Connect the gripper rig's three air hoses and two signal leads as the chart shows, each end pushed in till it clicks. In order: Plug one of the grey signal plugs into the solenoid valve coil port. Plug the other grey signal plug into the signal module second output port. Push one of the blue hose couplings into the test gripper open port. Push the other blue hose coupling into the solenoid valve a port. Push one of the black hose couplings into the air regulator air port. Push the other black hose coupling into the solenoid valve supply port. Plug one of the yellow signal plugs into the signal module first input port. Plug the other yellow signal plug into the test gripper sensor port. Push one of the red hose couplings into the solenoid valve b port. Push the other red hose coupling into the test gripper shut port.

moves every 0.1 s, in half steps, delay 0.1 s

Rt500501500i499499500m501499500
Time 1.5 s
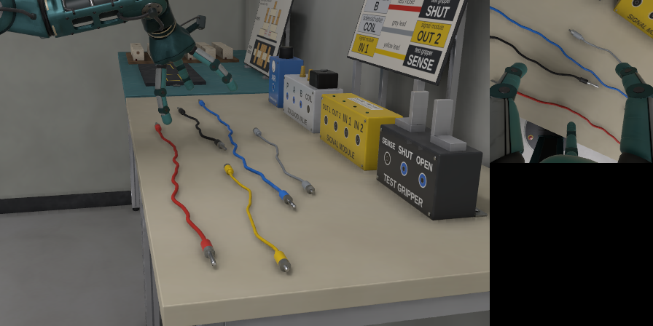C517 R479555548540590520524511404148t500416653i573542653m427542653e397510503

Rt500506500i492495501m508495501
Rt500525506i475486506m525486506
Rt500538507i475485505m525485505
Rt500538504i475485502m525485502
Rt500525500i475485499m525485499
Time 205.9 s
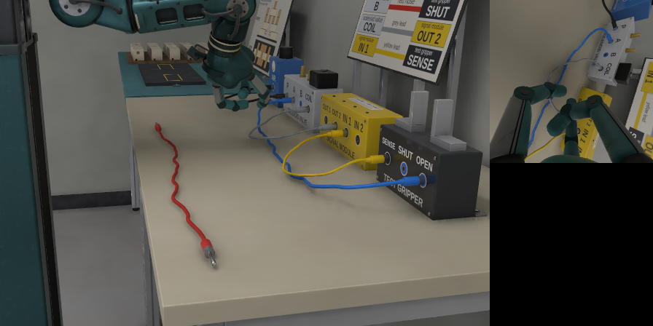C517 R506556545537570561582445514023t500483645i481489599m483510653e434506508

R424510571497462507500
R419518560498462508500
R415524548497464509500
R408530538495466508500
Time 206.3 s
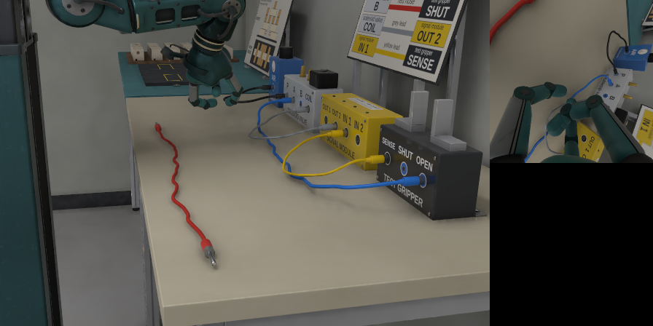C517 R489559559516573566578450538023t500483645i481489599m483510653e433506502

R404534529497468507500
R403536520499470506500
R406534513501474504500
R426526508501480504500
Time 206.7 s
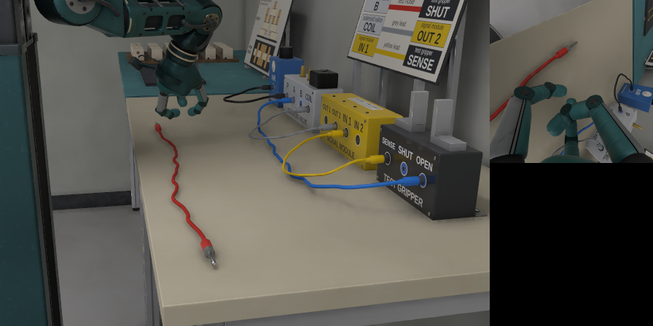C517 R467566565498575566569454556023t500483645i481489599m483510653e432505495

R450518504501488502500
R472510501501494502500
R486506500501496502500
hold
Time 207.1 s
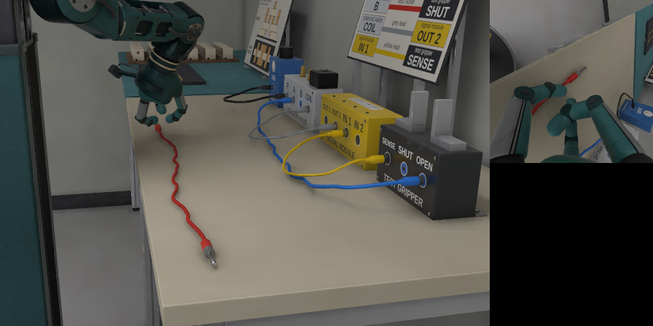C517 R457569566491575566565454561023t500483645i481489599m483510653e433504489

hold
hold
R495504508
R492508517
R489510524
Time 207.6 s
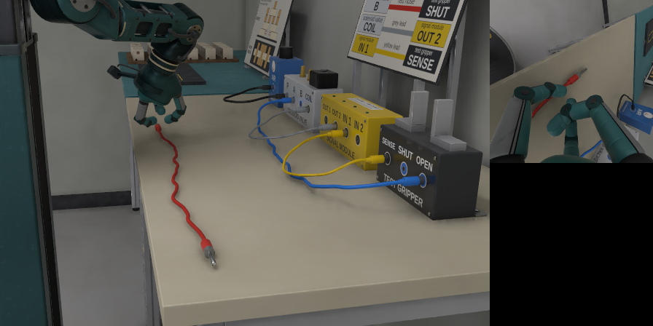C517 R457570566491575566564454561023t500483645i481489599m483510653e433504489

R488512525
R490518521500498500500
R496520517
R499518510
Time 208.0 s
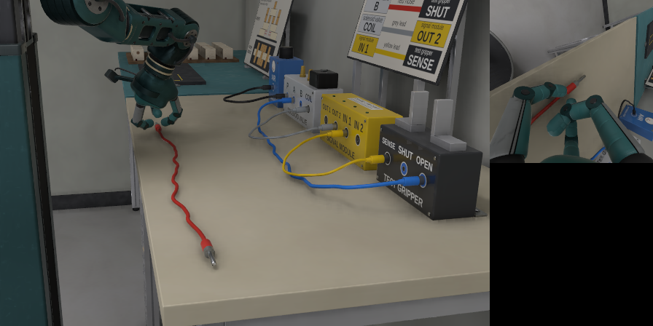C517 R454573571490575566564454562023t500483645i481489599m483510653e437505490

R499516503
R498510501
R500506500
hold
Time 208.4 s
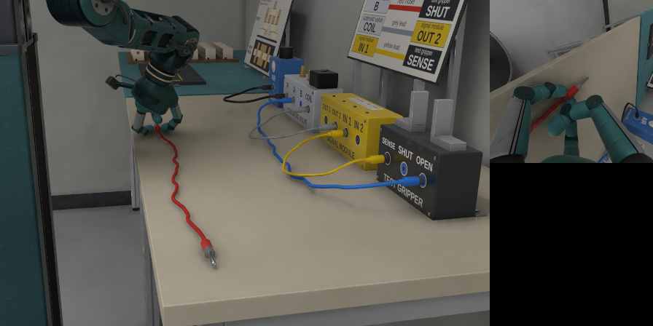C517 R454576573490575566564454562023t500483645i481489599m483510653e439505492

hold
Rm498501501
hold
Rt500508501
Rm505497500
Rt500509500m510494496
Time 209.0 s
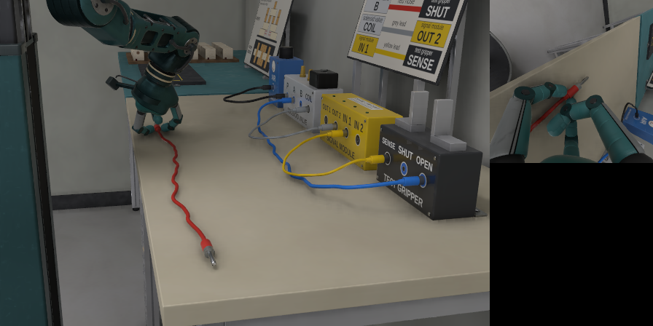C517 R454576573490575566564454562021t500484646i481489599m484509652e439505492

Rt500510498
Rt500512495m507496496
hold
hold
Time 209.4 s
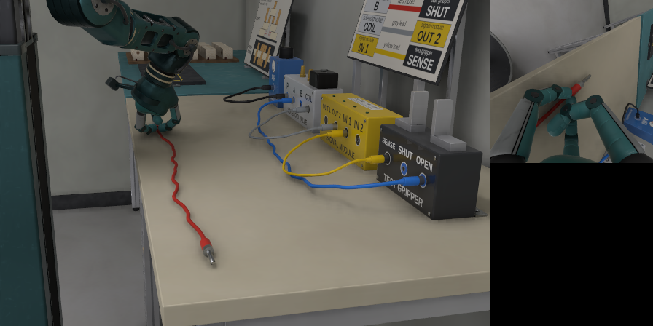C517 R454577573490575566564454562012t500492647i481489599m488507651e439505492

hold
hold
hold
R500494500
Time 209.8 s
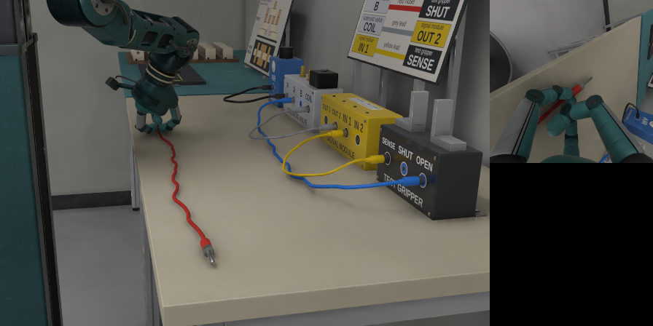C517 R454577573490575566564454562012t500493647i481489599m487507651e439505492

R498486501
R498476501
R501468502
R507462503500512500500
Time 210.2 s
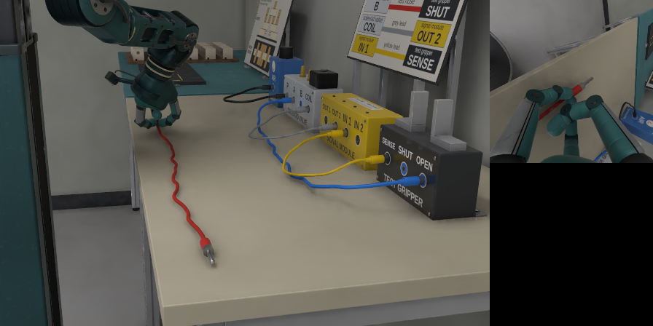C517 R454573573490575566564454562012t500494647i481489599m487507651e438505491

R512458504500526500500
R524454511500538500500
R538452518500544500500
R548460519500548500500
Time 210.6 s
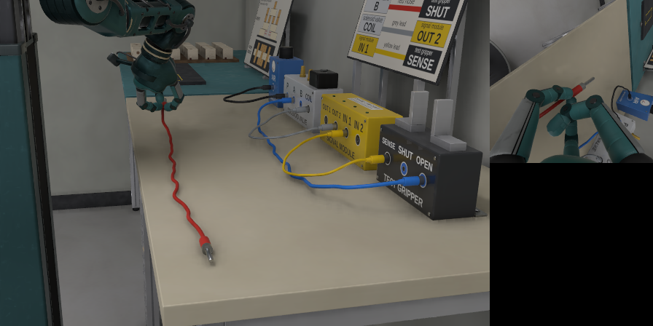C517 R459563575504575566575454547012t500494647i481489599m487507651e437504488

R554470520502548499500
R558480519502548499500
R561488520502550499500
R561496520500550500500
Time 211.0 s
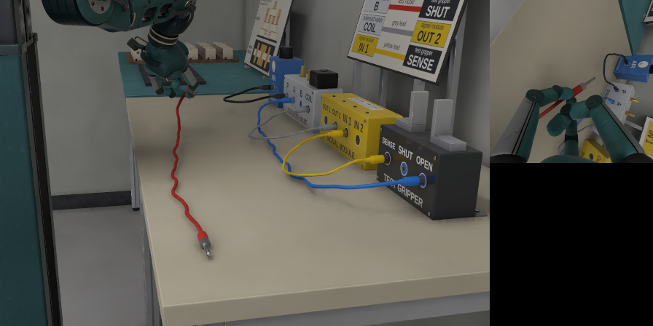C517 R471557578528575560587454517012t500494647i481489599m487507651e438504489

R561500520500548500500
R561502520500548500500
R561504520500548500500
R561506520500548500500
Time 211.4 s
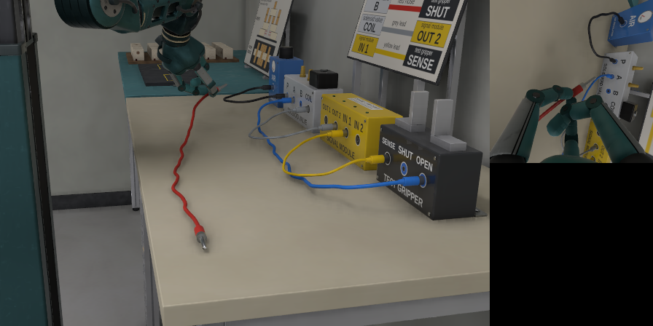C517 R485558583547575546588454485012t500494647i481489599m487508651e441506495

R560508518501550502500
R557512518498550504500
R553514516497548507500
R545516514495546508500
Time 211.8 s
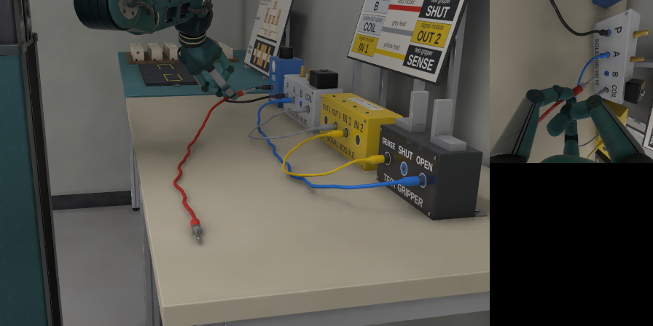C517 R498560586559577525577455455012t500494647i481489599m487508651e446507504

R536520512497542509500
R524528508497526507500
R517532504499510503500
R509522499
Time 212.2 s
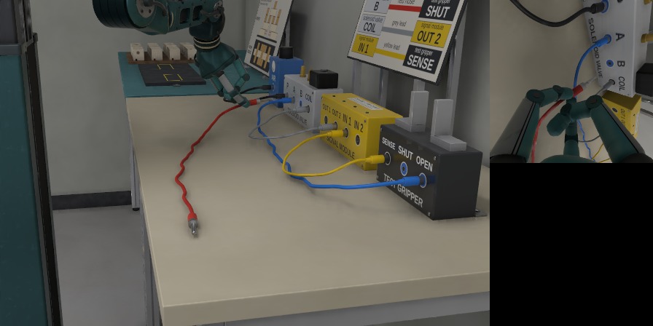C517 R505565588559580508566458438012t500494647i481489599m487508651e451507513

R504510499
R500504500
hold
hold
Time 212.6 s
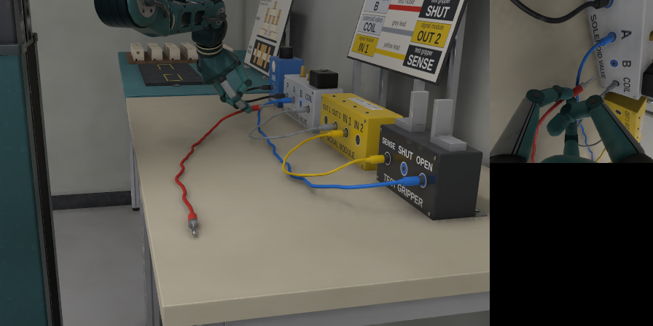C517 R506568588559580509566458437012t500494647i481489599m487508651e452507514

hold
R500500500
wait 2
R515498505498502504500
R529494508497504509500
R540492510496506512500
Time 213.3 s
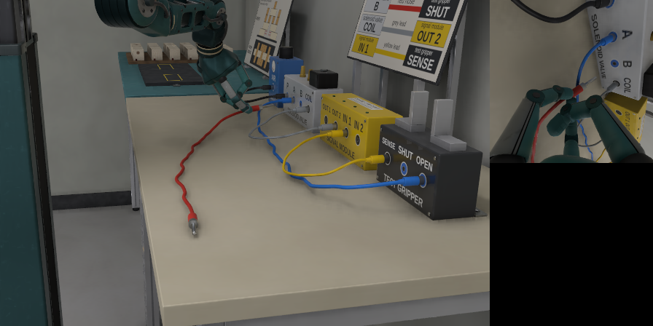C517 R507568588558581508566459438012t500494647i481489599m487508651e453507515

R543494510496506512500
R546492513497506514500
R545492511497506514500
R536494508497504509500
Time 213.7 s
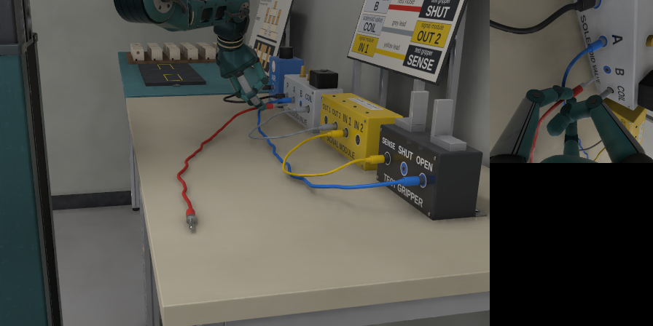C517 R516566590550586504567463436012t500494647i481489599m487508651e460505524

R527498504
R517500504
R511500502
R508498502
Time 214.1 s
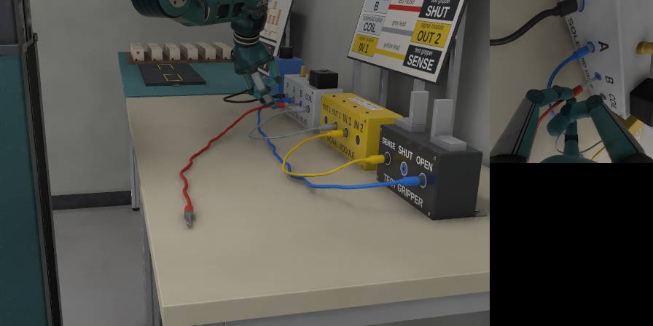C517 R522566592547588501568465435012t500494647i481489599m487508651e465503528

R508500502
R508500502
hold
R503500501
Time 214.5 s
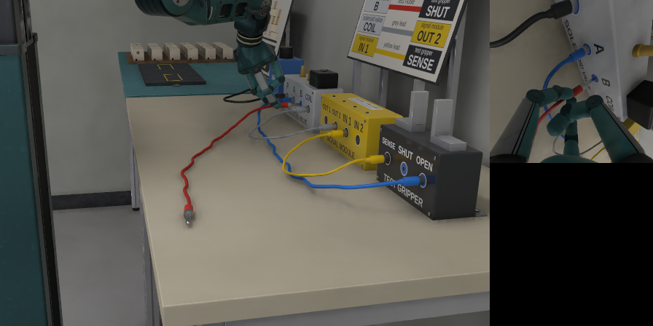C517 R524566592547588501568465435012t500494647i481489599m487508651e467503529

hold
hold
hold
R506500501502500489500
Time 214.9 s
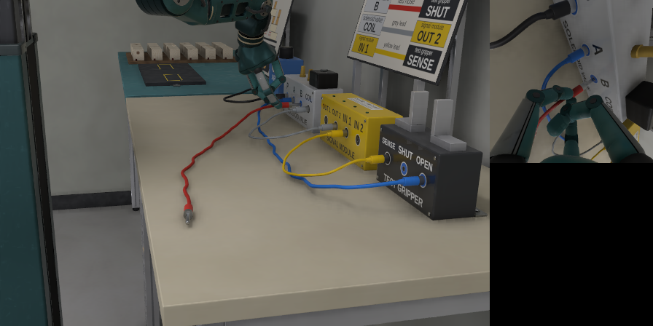C517 R524566592547588501568465435012t500494647i481489599m487508651e467503530

R511500502506500480500
R511500502505500475500
R517498504506500477500
R522498505505500485500
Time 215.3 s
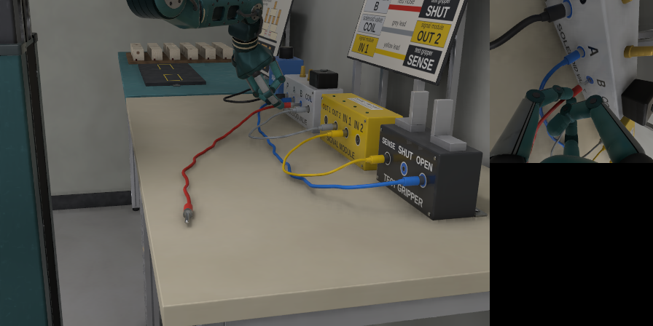C517 R526566592558581504563458434012t500494647i481489599m487508651e464504527

R522500505
R525500505
R529498505
R533498507
